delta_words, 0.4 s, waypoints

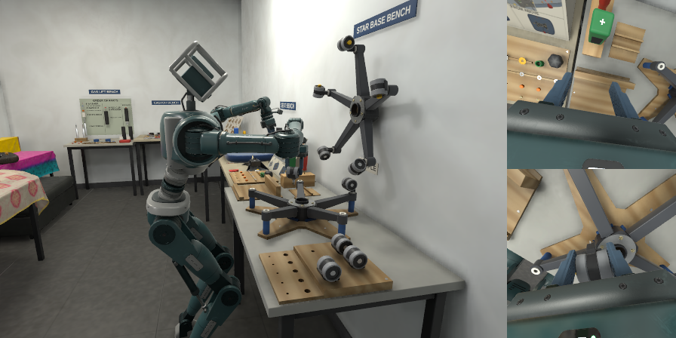R 182 323 1307, 1 100 0, 93 -1 -38, 50. L 112 225 1678, 27 96 6, 20 0 -98, 64. Base. Camera 500, 0 23 97, 100 0 0

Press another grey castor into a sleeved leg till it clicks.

R right 12 down 1 away 131 ccw 14 close 10 L right 0 tipaway 0
